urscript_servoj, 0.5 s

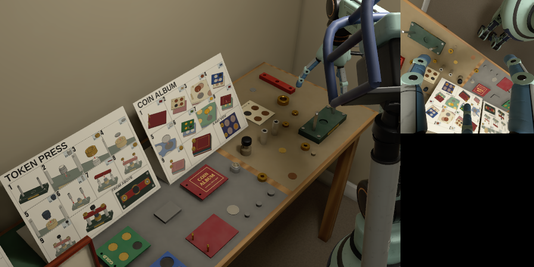R joints 44 -9 103 7 79 -135, 261 -223 350, 0 0 -100, 0 100 0, 142, tips 0 -82 147, 71 41 147, -71 41 147. Torso joints 230. Base. Camera -155 903 1132, 48 -60 -65, -78 -62 0
servoj([0.7668, -0.1615, 1.7944, 0.1190, 1.3863, -2.3521])
rq_move(0)
set_thumb([0.000, -0.082, 0.147])
set_index([0.071, 0.041, 0.147])
set_middle([-0.071, 0.041, 0.147])
set_torso([0.230])
set_base([0.000, 0.000, 0.0000])

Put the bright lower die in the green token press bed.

servoj([0.7683, -0.1569, 1.7910, 0.1199, 1.3872, -2.3540])
set_base([0.029, -0.060, 0.2175])
